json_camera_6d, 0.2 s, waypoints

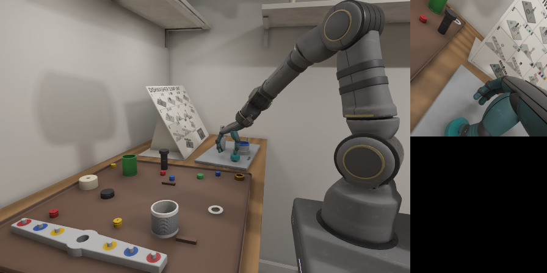R 82 51 818, 0 97 22, -84 -12 53, 45, tips 14 11 104, 20 68 105, 6 68 105. Base. Camera 283, 3 -97 -23
{"arm": {"position": [0.082, 0.051, 0.818], "rotation": [-0.539, 0.189, -0.821, -0.842, -0.122, 0.525], "gripper": 0.045, "thumb": [0.014, 0.011, 0.104], "index": [0.020, 0.068, 0.105], "middle": [0.006, 0.068, 0.105]}, "base": [0.000, 0.000, 0.000]}

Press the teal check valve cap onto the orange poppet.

{"arm": {"position": [0.081, 0.059, 0.819], "rotation": [-0.537, 0.182, -0.824, -0.843, -0.146, 0.517], "gripper": 0.046, "thumb": [0.011, 0.010, 0.106], "index": [0.020, 0.068, 0.105], "middle": [0.005, 0.068, 0.105]}, "base": [0.000, 0.000, 0.000]}
